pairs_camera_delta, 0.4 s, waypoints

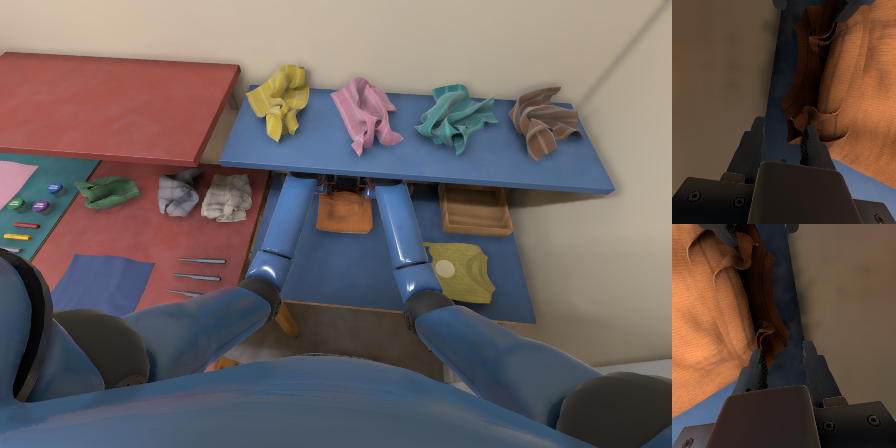R 99 -123 891, -10 -4 99, 9 -100 -4, 40. L -26 -136 899, 21 -2 98, -9 100 4, 40. Base. Camera 1561, 0 -52 -86

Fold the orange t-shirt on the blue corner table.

R: position x=-2 y=+9 z=-18 rotation rx=+3.6 ry=+0.4 rz=-0.3 grip=+3 | L: position x=-1 y=+9 z=-19 rotation rx=+3.6 ry=+0.4 rz=-0.2 grip=+3 | base forward=+0 left=+0 turn_left=+0.0
